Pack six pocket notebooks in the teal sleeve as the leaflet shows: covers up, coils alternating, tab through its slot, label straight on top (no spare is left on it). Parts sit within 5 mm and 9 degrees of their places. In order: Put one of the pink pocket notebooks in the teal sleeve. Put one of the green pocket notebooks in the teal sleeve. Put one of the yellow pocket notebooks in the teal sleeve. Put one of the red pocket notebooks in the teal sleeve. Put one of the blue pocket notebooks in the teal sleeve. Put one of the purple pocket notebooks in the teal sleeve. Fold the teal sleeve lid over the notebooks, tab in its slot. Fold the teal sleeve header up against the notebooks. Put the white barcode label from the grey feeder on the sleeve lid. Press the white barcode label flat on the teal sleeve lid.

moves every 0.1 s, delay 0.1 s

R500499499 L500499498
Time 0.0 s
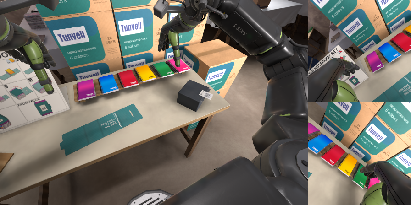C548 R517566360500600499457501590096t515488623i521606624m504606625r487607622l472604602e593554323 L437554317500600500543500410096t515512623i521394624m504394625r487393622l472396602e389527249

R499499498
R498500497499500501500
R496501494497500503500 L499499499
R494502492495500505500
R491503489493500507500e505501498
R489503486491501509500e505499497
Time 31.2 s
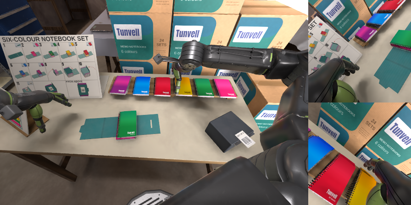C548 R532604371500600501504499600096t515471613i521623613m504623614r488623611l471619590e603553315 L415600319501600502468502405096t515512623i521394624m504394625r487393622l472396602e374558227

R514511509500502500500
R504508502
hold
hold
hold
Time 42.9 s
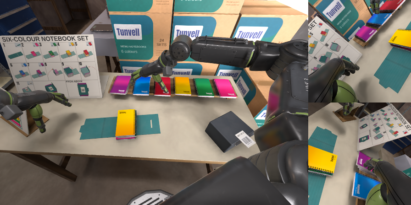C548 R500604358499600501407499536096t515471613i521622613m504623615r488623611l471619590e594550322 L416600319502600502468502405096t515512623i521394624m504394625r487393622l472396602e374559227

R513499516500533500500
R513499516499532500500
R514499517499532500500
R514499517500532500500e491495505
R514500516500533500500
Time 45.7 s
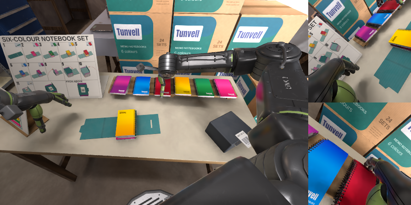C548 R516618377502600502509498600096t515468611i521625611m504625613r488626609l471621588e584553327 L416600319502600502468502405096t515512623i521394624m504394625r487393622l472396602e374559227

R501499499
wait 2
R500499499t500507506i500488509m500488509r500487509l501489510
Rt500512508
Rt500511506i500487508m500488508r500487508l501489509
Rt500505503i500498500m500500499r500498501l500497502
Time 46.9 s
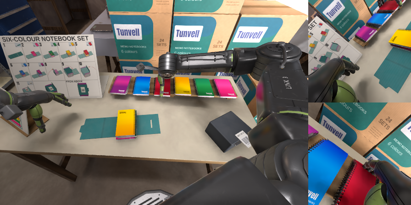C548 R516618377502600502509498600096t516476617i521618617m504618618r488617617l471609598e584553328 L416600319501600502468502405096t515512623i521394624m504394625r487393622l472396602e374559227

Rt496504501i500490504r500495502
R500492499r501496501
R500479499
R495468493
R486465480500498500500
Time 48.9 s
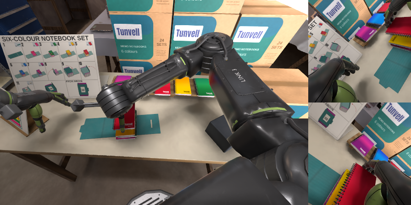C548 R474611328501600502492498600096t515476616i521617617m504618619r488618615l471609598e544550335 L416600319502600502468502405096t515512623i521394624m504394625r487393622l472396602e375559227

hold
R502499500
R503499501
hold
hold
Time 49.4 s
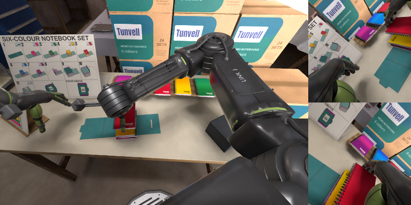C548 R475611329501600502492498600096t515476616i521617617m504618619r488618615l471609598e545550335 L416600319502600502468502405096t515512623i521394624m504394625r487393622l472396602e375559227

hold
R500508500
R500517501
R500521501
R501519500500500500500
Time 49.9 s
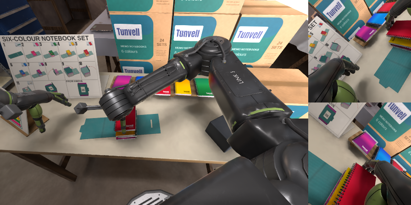C548 R475616329501600502492498600096t515476616i521617617m504618619r488618615l471609598e545553335 L416600319502600502468502405096t515512623i521394624m504394625r487393622l472396602e375559227

R501515499e498507500
R501511499t497501500i500490504r500497501e498502500
R501505499e499501500
Re500501500
hold
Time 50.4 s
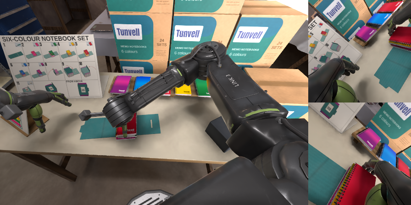C548 R475623329501600502492498600096t514475616i522617618m504617619r488617615l471609598e543556335 L416600319502600502468502405096t515512623i521394624m504394625r487393622l472396602e375558227

hold
R501499500i500494503m500496501r500498501
Rt500501500i500498501m500499500r500499500
Rt500499499i500501499m500501499r500501499l500501499
Rt497497498i500503498m500503498r500503498l500503498
Rt499496498i500504497m500504497r500504497l500504497
Rt500496498
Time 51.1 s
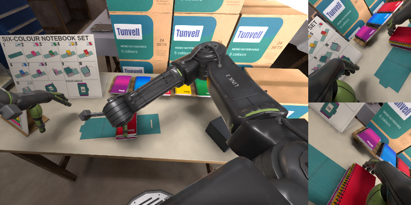C548 R475623329501600502492498600096t513473614i522619616m504620617r488619614l471612597e543556335 L416600319502600502468502405096t515512623i521394624m504394625r487393622l472396602e375559227

Rt502498499m500503498r500503498l500507493
Rt501500500m500501499l500506494
R501497500
R501487499l500501500
R501475500
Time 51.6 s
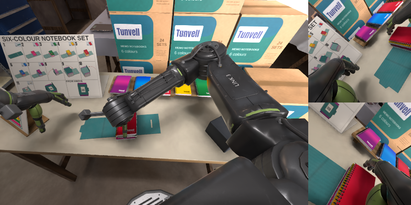C548 R475622329501600502492498600096t515471613i522622614m504623615r488623611l471619590e544556335 L416600319502600502468502405096t515512623i521394624m504394625r487393622l472396602e375559227

R502463502
R504457507500501500500
R508467523500502500500e519480500
R512481541500503500500e527487500
R515492552500503500500e527495499
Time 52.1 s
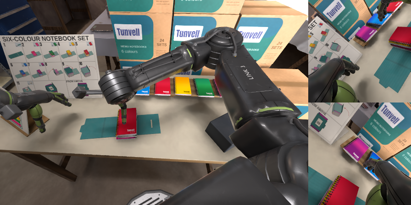C548 R477605337501600502495498600096t515471613i522622614m504623615r488623611l471619591e549547335 L416600319502600502468502405096t515512623i521394624m504394625r487393622l472396602e375559227

R517497557500504500500
R517498558501504501500
R517499557501504501500
R516500554501504500500
R514501548501504500500e503503500
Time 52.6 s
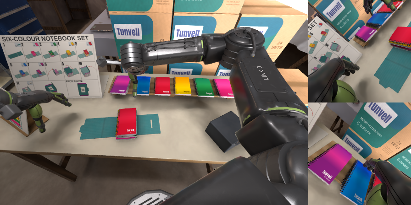C548 R486604367501600501502499600096t515471613i522622614m504623615r488623611l471619591e561547334 L416600319502600502468502405096t515512623i521394624m504394625r487393622l472396602e375559227

R509506531e501502500
R504511514501501501500
R501509503
hold
hold
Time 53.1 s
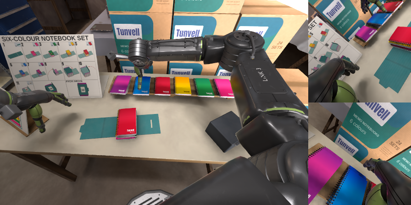C548 R489607379501600501505499600096t515471613i522622614m504623615r488623611l471619591e562549334 L416600318502600502468502405096t515512623i521394624m504394625r487393622l472396602e375559227

hold
R500499499
hold
hold
R499499498
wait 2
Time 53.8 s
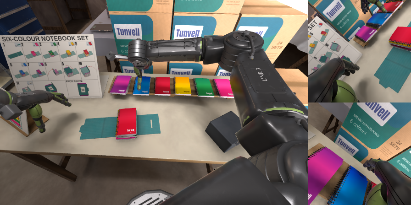C548 R489607379501600502505498600096t515471613i522622614m504623615r488623611l471619591e562549334 L416600319502600502468502405096t515512623i521394624m504394625r487393622l472396602e375559227

hold
R502510500t500498498i499503498m500503498r500503498l499503497
R502521500
R501524500500501500500m500502498
R501520500
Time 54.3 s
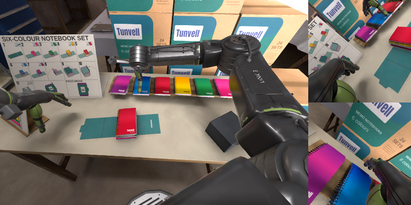C548 R489614379501600502505498600096t515469611i521625612m504625613r488625610l470621588e562551334 L416600319502600502468502405096t515512623i521394624m504394625r487393622l472396602e375559227

R501511500
hold
hold
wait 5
Rt500507505i500486509m500488509r500487509l501489510
Rt500512508
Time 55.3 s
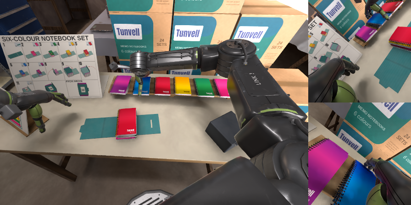C548 R489618379501600502506498600096t515469611i521625612m504625613r488626609l470622588e561554334 L416600319502600502468502405096t515512623i521394624m504394625r487393622l472396602e375559227

Ri500487508m500487508r500487508l501489509
Rt501503503i500498501m500499500r500499500
R501500499t500501500i500496501m500500499r500498501
Rt499506502i500495502m500499499
Rt499509503i500492503m500497500r500498501
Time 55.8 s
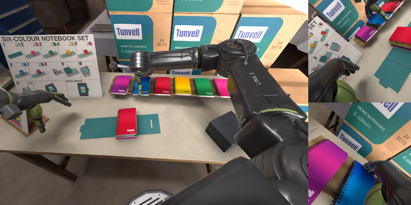C548 R489618379501600502506498600096t516473616i521616619m504616620r488616617l472608600e561554334 L416600319502600502468502405096t515512623i521394624m504394625r487393622l472396602e375559227

Rm500496501r500496501
Rt498506501i500490503m500495501
Rt496504501i500489504
Rm500494502
hold
R501492499501499500500
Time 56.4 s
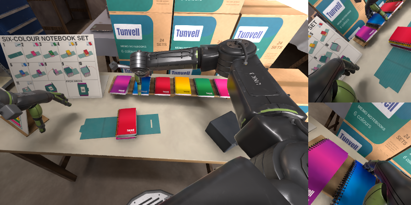C548 R489618379501600501506499600096t516476617i521617618m504618619r488617616l472608600e561554334 L416600319502600502468502405096t515512623i521394624m504394625r487393622l472396602e375559227

R501479499501497500500t495503501r501495502
R500468497500492500500e509482498
R499465492500485500500
R498472487501478500500
R497487483500471500500
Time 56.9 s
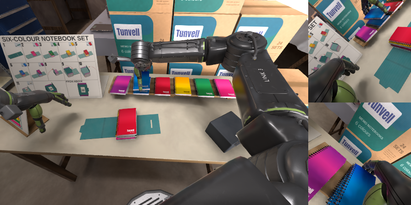C548 R489607378501600502493498600096t514475617i521616618m504617620r488616617l472608600e565548333 L416600318502600502468502405096t515512623i521394624m504394625r487393622l472396602e375559227

R496495481500467500500
R496499480500467501500
R496499480500466501500e519500494
R496499481500466500500
R496498481500467500500
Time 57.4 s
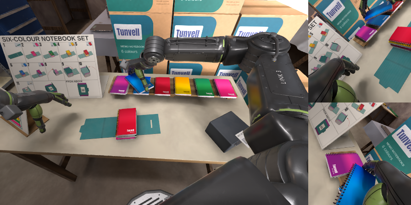C548 R486604368500600501438499578096t514475617i521616618m504617620r488616617l472608600e577548330 L416600319502600502468502405096t515512623i521394624m504394625r487393622l472396602e374559227

R496499481500467501500
R496499482500467501500t497503500m501495501
R496499482500467500500
R496499482501467500500
R496499482501466500500
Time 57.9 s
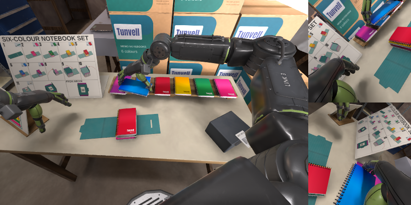C548 R484604358499600500403499526096t514475616i521616618m505617620r488616616l472608600e579551329 L416600319501600502468502405096t515512623i521394624m504394625r487393622l472396602e374559227

R496499482500466500500e486507506
R496499482500466500500e482506506
R495499481500466500500t498502500i500489504e479508506
R496500481500467500500e477507506
R496499482501467500500e474503506
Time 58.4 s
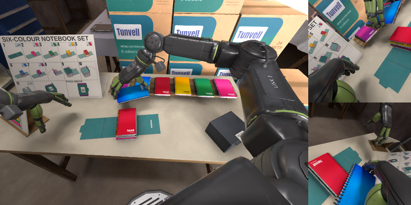C548 R481604348499600499407499462096t514475616i521616618m505617620r488616616l472608600e572556332 L416600319502600502468502405096t515512623i521394624m504394625r487393622l472396602e375559227

R496499482501466500500
R495499481500466500500
R495499480500467499500
R496499481500467499500
R496500481500466500500t499503501m499495501r499496502e466497501
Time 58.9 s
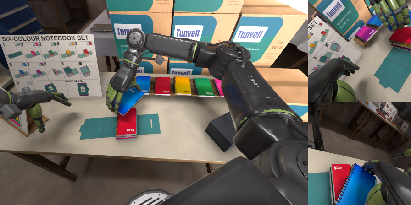C548 R478603338500600499448499415096t515475615i521616618m505616620r488616617l472608600e557557335 L416599319501600502468502405096t515512623i521394624m504394625r487393622l472396602e375558227

R496502481500468500500
R496506483501471500500
R498513488500478500500
R499518494500486500500t497502501r501495502
R501516498500494500500
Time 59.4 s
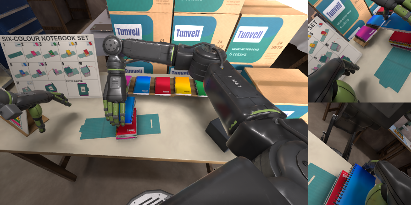C548 R476607329500600498502498400096t516475616i521616618m504616620r488616617l472608600e542559335 L416600319502600502468502405096t515512623i521394624m504394625r487393622l472396602e375559227

hold
hold
hold
R500507497
R500514496
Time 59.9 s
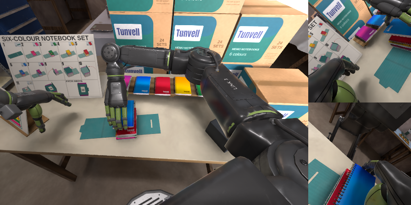C548 R476611329501600498508498400096t515475616i521616618m504616620r488616617l472608600e540561334 L416600318502600502468502405096t515512623i521394624m504394625r487393622l472396602e375559227

R500517497
R501515499e498505499
R501512499
R501508499
R501505499t496502500i500489504m501495501r500496501
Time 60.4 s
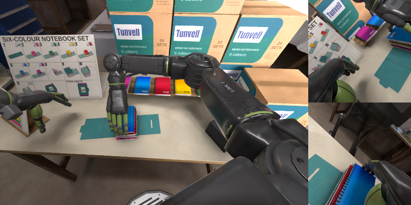C548 R475620328501600498507498400096t515475616i521616618m504616620r488616617l472608600e540565334 L416600319502600502468502405096t515512623i521394624m504394625r487393622l472396602e375559227

R501501500
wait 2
Rt499503501i500492503m500497501r500498501
Rt500501500i500497501m500499500r500499500
Rt500499499i500501499m500501499r500501499l500501499
Rt499496498i500503498m500503498r500503498l500503498
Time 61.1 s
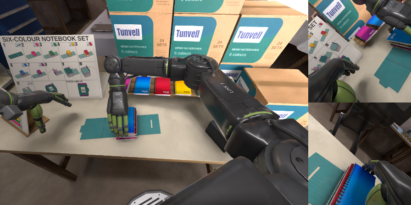C548 R475621328501600498507498400096t515474615i521616618m505617619r488617616l472608600e540566333 L416600319502600502468502405096t515512623i521394624m504394625r487393622l472396602e375559227

Rt499495497i500504497m500504497r500504497l500505497
hold
Rt501500500i500503498m500503498r500505496l500506494
Ri500502498m500502498
R501497499r500502498l500504496
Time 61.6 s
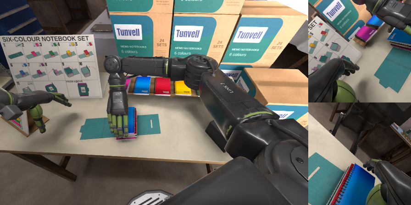C548 R475621328501600498507498400096t514470613i521621614m505622616r488623612l472614595e540566334 L416600319502600502468502405096t515512623i521394624m504394625r487393622l472396602e375559227

R501485499500501500500l500503497
R502471500500503500500l499503497
R501462503500509500500
R499460506500515500500e509479503
R498474512500523500500l499503497
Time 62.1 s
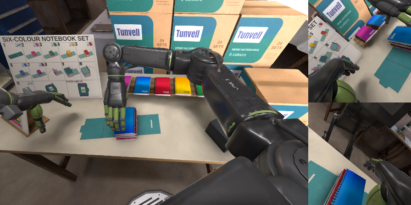C548 R475608329501600498498498400096t515471613i521622613m505623614r488623611l472615594e542561334 L416600319502600502468502405096t515512623i521394624m504394625r487393622l472396602e375559227

R497490517500530500500
R497497519500533500500
R496499519500534500500l499503497
R496499519500534501500e521498500
R496499518500534501500e523494499
